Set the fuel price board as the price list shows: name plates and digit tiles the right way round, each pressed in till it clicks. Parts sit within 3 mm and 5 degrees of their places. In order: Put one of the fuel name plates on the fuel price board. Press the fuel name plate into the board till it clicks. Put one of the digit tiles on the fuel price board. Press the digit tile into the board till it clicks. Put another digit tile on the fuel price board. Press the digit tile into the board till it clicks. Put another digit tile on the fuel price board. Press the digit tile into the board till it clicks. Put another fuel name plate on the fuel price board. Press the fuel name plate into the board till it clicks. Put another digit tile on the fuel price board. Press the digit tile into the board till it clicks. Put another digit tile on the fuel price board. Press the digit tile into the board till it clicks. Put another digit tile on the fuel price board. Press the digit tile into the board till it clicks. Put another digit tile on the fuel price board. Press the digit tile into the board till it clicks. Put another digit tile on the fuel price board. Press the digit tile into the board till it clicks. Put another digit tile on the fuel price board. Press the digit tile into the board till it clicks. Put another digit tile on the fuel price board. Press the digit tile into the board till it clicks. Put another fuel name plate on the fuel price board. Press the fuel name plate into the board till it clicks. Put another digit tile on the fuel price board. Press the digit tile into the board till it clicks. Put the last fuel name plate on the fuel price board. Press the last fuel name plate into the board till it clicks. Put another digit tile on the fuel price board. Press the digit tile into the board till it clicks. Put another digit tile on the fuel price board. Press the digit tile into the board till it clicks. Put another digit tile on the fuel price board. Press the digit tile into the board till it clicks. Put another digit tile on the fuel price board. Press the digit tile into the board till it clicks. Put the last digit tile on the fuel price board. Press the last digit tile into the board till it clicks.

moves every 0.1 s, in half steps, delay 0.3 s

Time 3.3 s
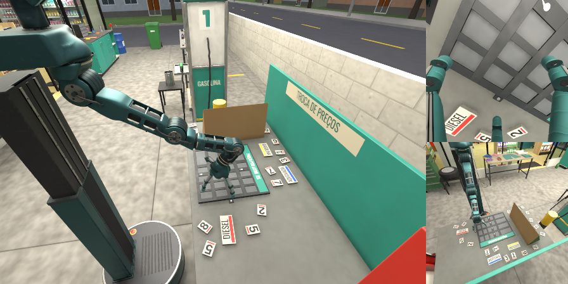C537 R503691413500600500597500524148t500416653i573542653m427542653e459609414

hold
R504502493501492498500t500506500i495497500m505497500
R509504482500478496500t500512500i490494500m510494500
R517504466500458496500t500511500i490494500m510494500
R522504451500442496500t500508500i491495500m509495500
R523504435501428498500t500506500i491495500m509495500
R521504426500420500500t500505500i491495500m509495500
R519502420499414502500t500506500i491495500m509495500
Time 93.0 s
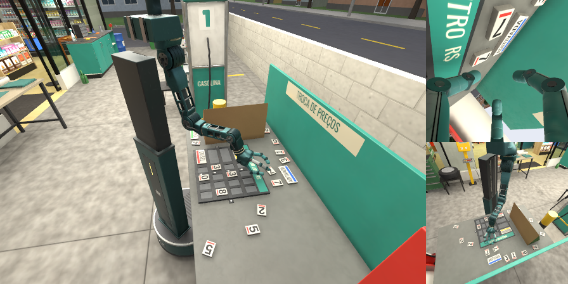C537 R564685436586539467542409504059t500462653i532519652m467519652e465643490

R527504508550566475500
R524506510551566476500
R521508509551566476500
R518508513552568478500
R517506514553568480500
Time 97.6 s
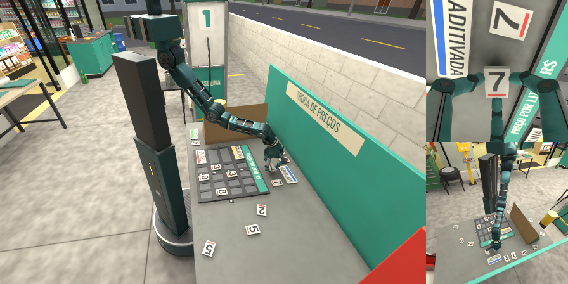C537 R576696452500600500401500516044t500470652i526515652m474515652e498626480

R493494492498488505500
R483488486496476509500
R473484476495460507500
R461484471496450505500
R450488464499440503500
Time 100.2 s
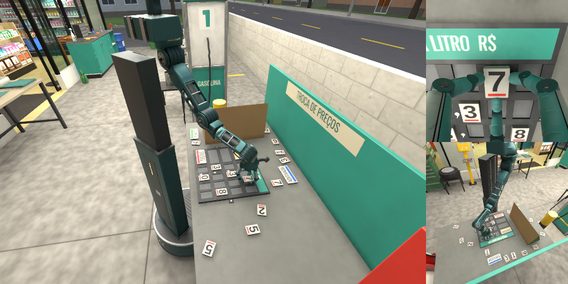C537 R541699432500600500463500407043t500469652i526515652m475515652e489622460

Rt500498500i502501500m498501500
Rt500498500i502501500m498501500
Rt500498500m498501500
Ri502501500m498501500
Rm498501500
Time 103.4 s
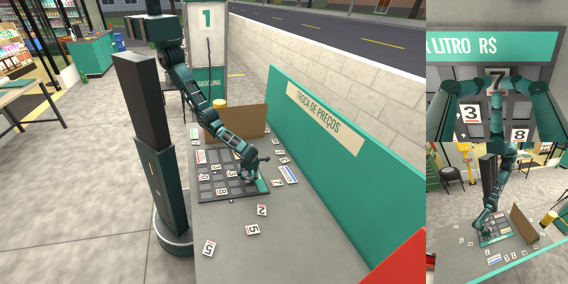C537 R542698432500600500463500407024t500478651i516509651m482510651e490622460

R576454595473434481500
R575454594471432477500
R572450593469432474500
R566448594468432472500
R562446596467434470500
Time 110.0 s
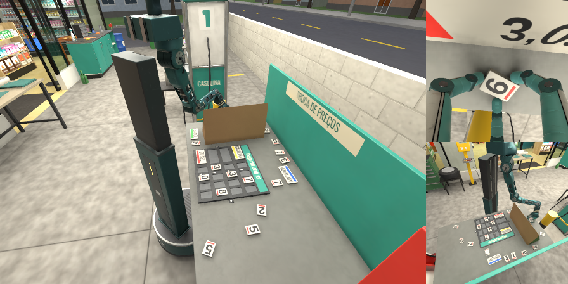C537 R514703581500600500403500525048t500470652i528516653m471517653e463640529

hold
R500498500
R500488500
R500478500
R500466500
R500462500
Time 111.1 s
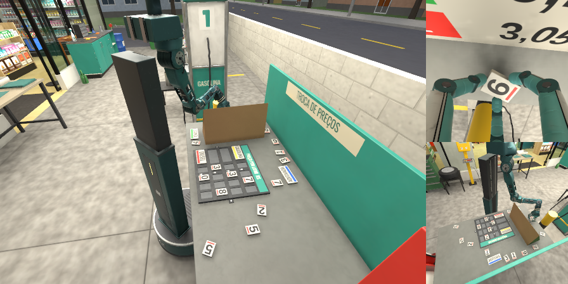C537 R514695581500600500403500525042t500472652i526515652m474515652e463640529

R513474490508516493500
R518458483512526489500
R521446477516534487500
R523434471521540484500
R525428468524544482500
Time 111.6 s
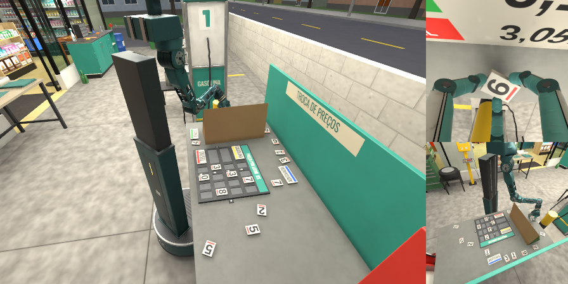C537 R515693580502600502405501530042t500472652i526515652m474515652e463640528

R526424465528546480500
R528424464528546480500
R526424465530544479500
R524426464530542479500
R524428464530542476500
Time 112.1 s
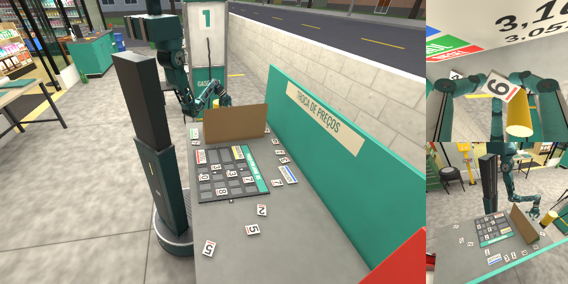C537 R522676573520596518422505562042t500472652i526515652m474515652e461642522

R524430464532542475500
R525432463534540474500
R525436463535538476500
R524440464535536476500
R521444463533536477500
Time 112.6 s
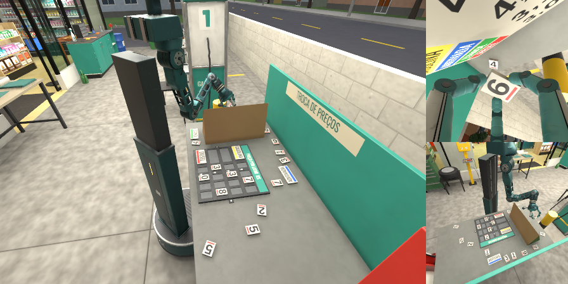C537 R529657564548583530451497587042t500472652i526515652m474515652e459644518

R520450462534536479500
R520454462534534479500
R520460462535532481500
R517464461536532482500
R516470459537532484500
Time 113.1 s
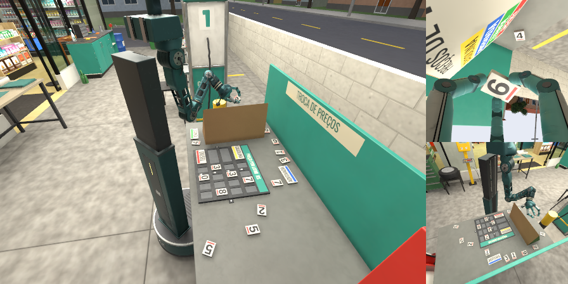C537 R535641555573560532478475595042t500472652i526515652m474515652e457645514

R514476460537532484500
R513482458538532486500
R512486459537532489500
R511490457541530491500
R511494457542532493500
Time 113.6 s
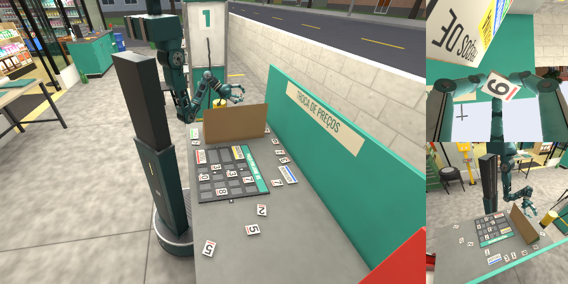C537 R540632544589538525499448585042t500472652i526515652m474515652e455645510

R509500454544534494500
R508504452547536494500
R505508451550536495500
R505512451551538497500i493497498m507498498
R503516452548538501500i493497498m507498498
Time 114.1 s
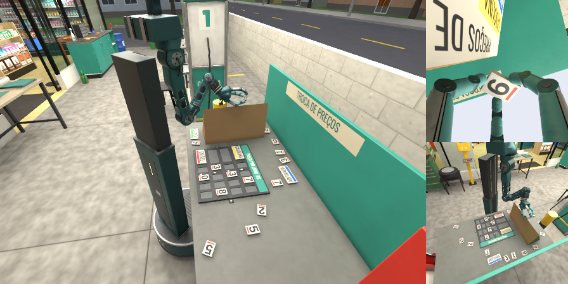C537 R543629533597524509514421559042t500472652i526515652m474515652e453646507

R502518453547538502500i493497498m507498498
R499518457544536501500i493497498m507498498
R498518460542534502500i493497498m507498498
R498518463538532502500i493497498m507498498
R496520463538532502500i493497498m507498498
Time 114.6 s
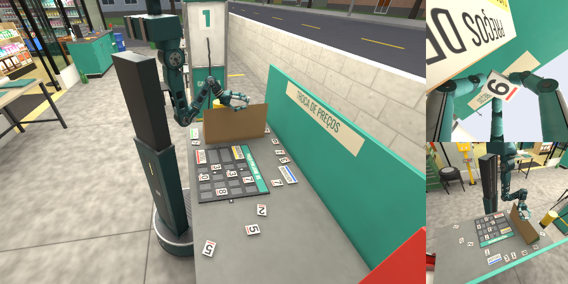C537 R544632520596523486525404513042t500472652i526515652m474515652e451646504

R493522463536534503500i493497498m507498498
R493522463537534505500i493497498m507498498
R491522464537536505500i493497498m507498498
R490522462535536506500i493497498m507498498
R489524460535536506500i493497498m507498498
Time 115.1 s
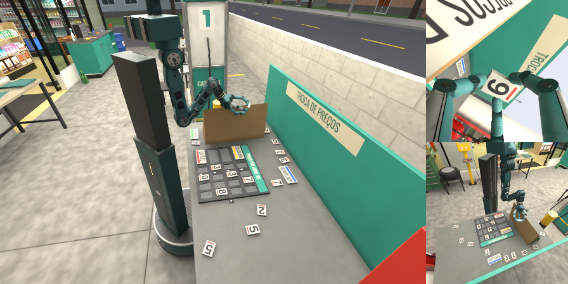C537 R543638509589532468524407472042t500472652i526515652m474515652e451646503

R488526458535538506500i493497498m507498498
R483532452541544507500i493497498m507498498
R478538444544552510500i493497498m507498498
R472546433551560513500i493497498m507498498
R468550426552564515500i493497498m507498498
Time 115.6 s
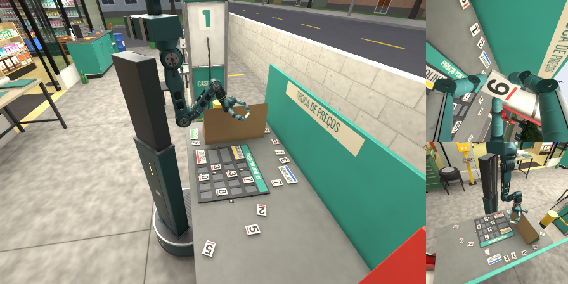C537 R540644499574549454513422438042t500472652i526515652m474515652e452646503

R464554422553566517500i493497498m507498498
R460554419553568517500i493497498m507498498
R457554419553568517500i493497498m507498498
R456556417552568515500i493497498m507498498
R455556415551570513500i493497498m507498498
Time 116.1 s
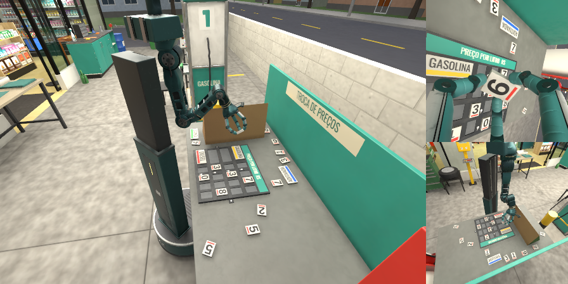C537 R532657482541577451480456413042t500472652i526515652m474515652e453646501

R453556416550570511500i492497498m507498498
R457548423544562510500i492498498m507498498
R461540434536552507500i492497498m507498498
R470528455523538505500i492498498m507498498
R480518472515526503500i492498497m507498498
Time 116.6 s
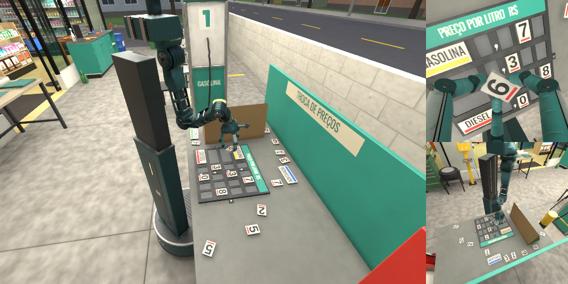C537 R520672462507598479432490428042t500472652i526515652m474515652e456645495

R489508488507514501500i492498497m507498498
Ri492498497m507498498
R500500500498500501500i493498498m507498498
Ri493498498m507498498
Ri492498498m507498498
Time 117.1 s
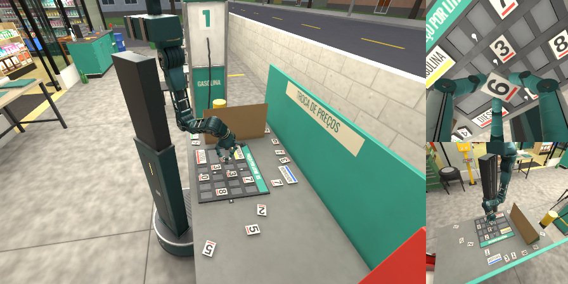C537 R512679452500600500413500451042t500472652i526515652m474515652e457645490

Ri492498498m507498498 B499500499
Ri492498498m507498498 B491500491
Ri492498498m507498498 B476501477
Ri492498498m507498498 B459501461
R491498489i492498498m508498498 B449502452
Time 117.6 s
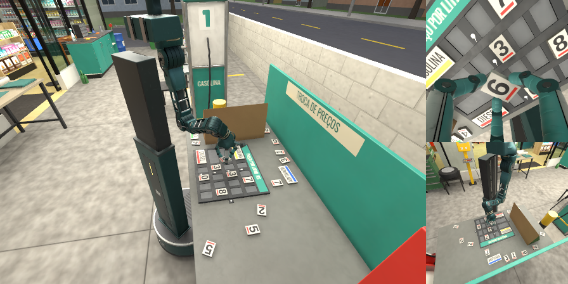C537 R512679451500600500413500452042t500472652i526515652m474515652e457645490

Ri492498498m508498498 B446502449
Ri492498498m508498498 B451502453
Ri492498498m508498498 B464501466
Ri492498498m508498498 B482500482
Ri492498497m508498497 B502500492
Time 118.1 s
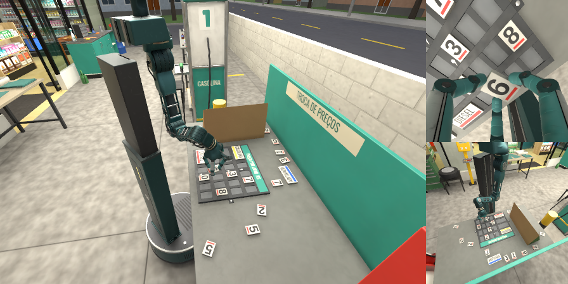C537 R493679427500600500407500463042t500472652i526515652m474515652e443645473

R511502509i492498497m508498497 B521500490
Ri492498498m508498498 B537500480
Ri492498498m508498498 B550499471
Ri492498498m508498498 B557498465
Rt500503499i492498498m508498498 B559498465
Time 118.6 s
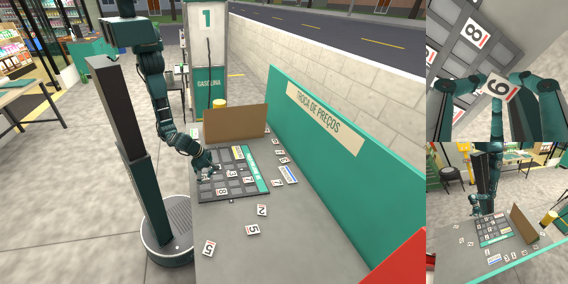C537 R484679418500600500405500470042t500472652i526515652m474515652e438645467

Ri492498498m508498498 B554498469
Ri492498498m508498498 B545499475
Ri492498498m508498498 B530499483
Ri492498498m508498498 B514500492
Ri492498498m508498498
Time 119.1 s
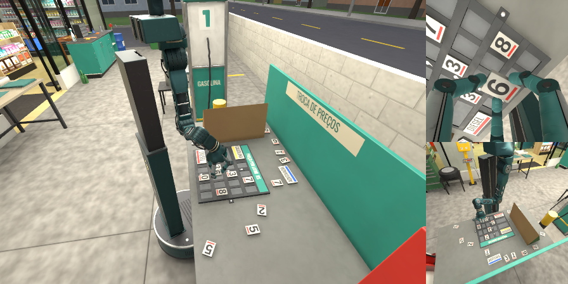C537 R502679426500600500402500481042t500472652i526515652m474515652e461645480

Ri492498498m508498498
Ri492498498m508498498
Ri492498498m508498498
Ri492498497m508498497
Ri492498497m508498497
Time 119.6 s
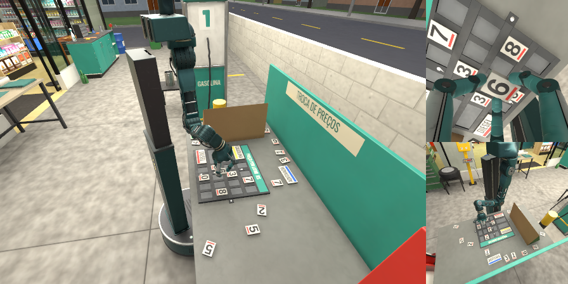C537 R506679427500600500401500484042t500472652i526515652m474515652e467645483

Ri492498498m508498498
Ri492498498m508498498
Ri492498498m508498498
Ri492498498m508498498
R502504501i492498498m508498498
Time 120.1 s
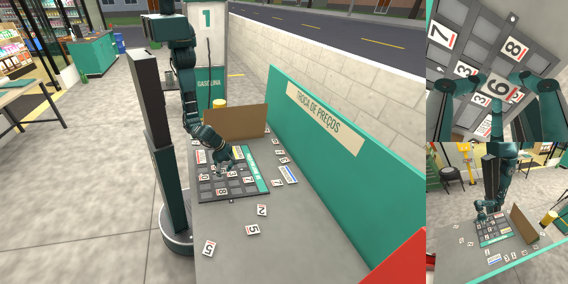C537 R506679428500600500401500484042t500472652i526515652m474515652e467645483

R502518501i492498498m508498498e500518500
R500536500i492498498m508498498e500536500
R500548500i492498498m508498498e500548500
R500548500i492498498m508498498e500546500
R500542500i492498498m508498498e500544500
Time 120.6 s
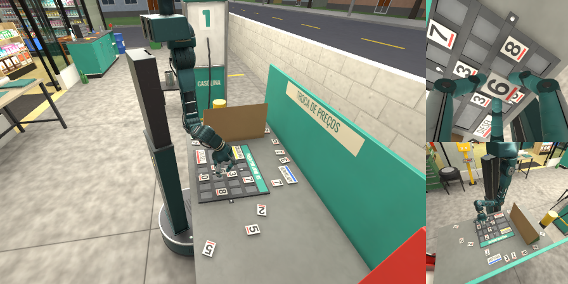C537 R506680428500600500401500484042t500472652i526515652m474515652e467646483

R500528500i492498498m508498498e501534498
Ri492498498m508498498
Ri492498497m508498497
Ri492498497m508498497
Ri492498498m508498498
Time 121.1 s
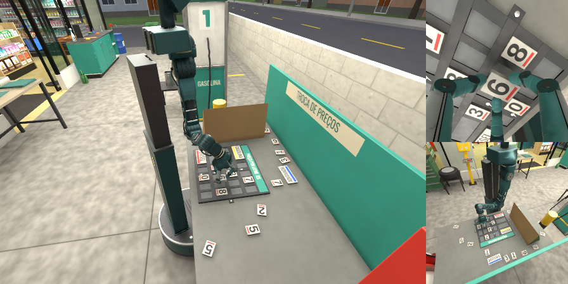C537 R506691428500600500401500484042t500472652i526515652m474515652e467657483

Ri492498498m508498498
Ri492498498m508498498 E495497
Ri492498498m508498498 E474487
Ri492498498m508498498 E442472
Ri492498498m508498498 E410457
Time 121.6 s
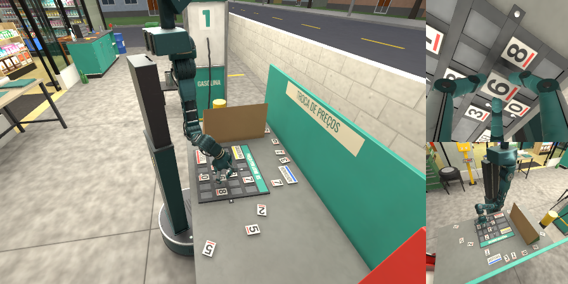C537 R506691427500600500401500484042t500472652i526515652m474515652e467657483

Ri492498498m508498498 E390448
Ri492498498m508498498 E390448
Ri492498498m508498498 E411457
Ri492498498m508498498
Ri492498498m508498498
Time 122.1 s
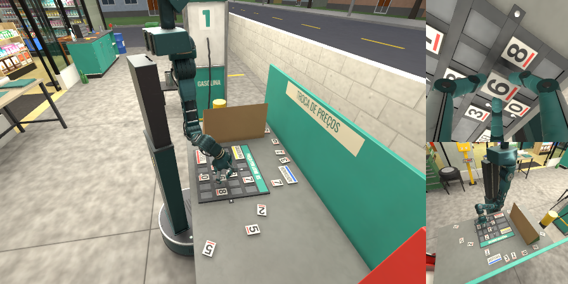C537 R506692428500600500401500484042t500472652i526515652m474515652e467657483

Ri492498498m508498498
Ri492498497m508498497
Ri492498497m508498497
Ri492498498m508498498
Ri492498498m508499498
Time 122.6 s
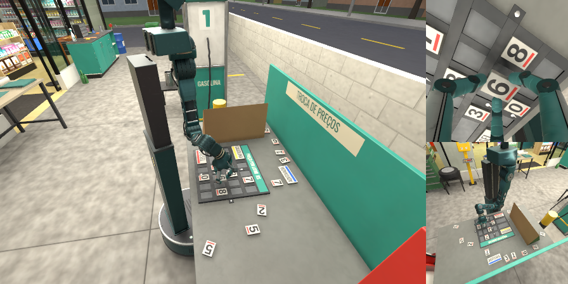C537 R506692428500600500401500484042t500472652i526515652m474515652e467657483

R498502500i492498498m508499498
R494512497i492498498m508498498
R492522495i492498498m508498498
R494526495i492498498m508498498
R496520498i492498498m508498498
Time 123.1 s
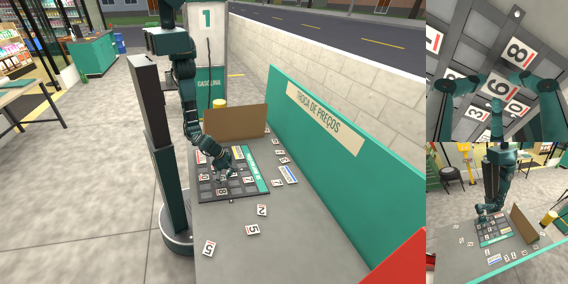C537 R506692427500600500401500484042t500472652i526515652m474515652e467657483

R498512500i492498498m508499498
Ri492498498m508499498
R500500500i492498498m508499498
Ri492498498m508499498
R500502500i492498498m508499498
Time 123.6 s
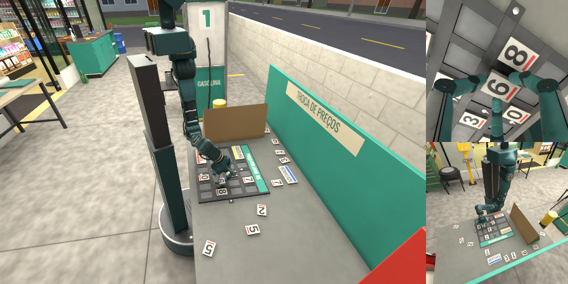C537 R505697427500600500401500484042t500472652i526515652m474515652e467657484

R500510500500502500500i491498498m508499498
R500518500i491498497m508499498
R502516500i492498497m508499498
R502510500t500502500i494499499m505499499
R500504500t500501500i499500500m501500500
Rt500499500i501500500m499500500
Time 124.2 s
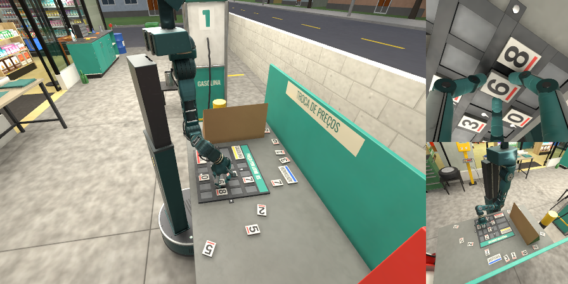C537 R505699426500600500401500485042t500472652i526515652m474515652e466657484

Rt500498500i501501500m499501500
Rt500498500i502501500m498501500
Rt500497500i502501500m498501500
Ri503502500
hold
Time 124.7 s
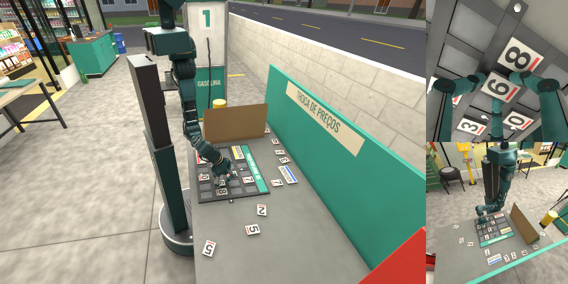C537 R505700427500600500401500485046t500471652i527516652m472516653e466657485

Ri504502500
hold
R500496500i504502501
R500484498i504502501
R500476498t500503501i499499501m504498500
R498482500t500509500i492495500m509495500
R494494501t500511500i489494500m511494500
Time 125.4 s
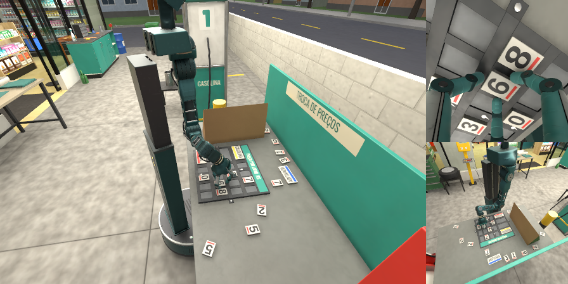C537 R505700427500600500401500485050t500468652i529517652m470517653e466658485

R492500501t500505500i490494500m506496500
R494502499t500504500i495497500m505497500
Rt500501500i498499499m502499499
Rt500506498i495497497m507496497
R500502500t500501500i499499500m501499500
